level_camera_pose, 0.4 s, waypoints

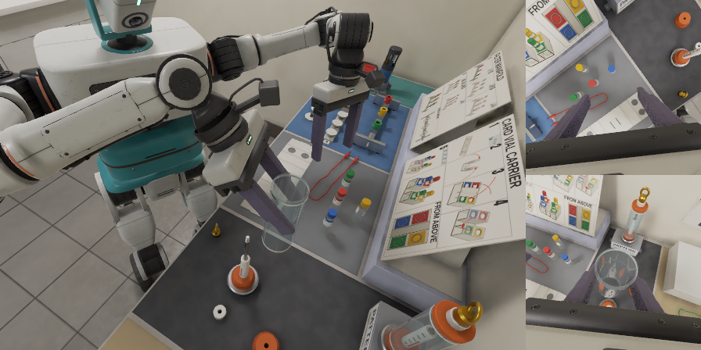R 81 377 265, 62 77 -17, -26 0 -96, 59. L 215 438 501, 11 98 -18, -84 0 -54, 96. Base. Camera 1514, 7 74 67, 100 -10 0
R520594316562577483474500404059 L554609375511598482416500446096 B500500500

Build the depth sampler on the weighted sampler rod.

R506590317562577483474500404049
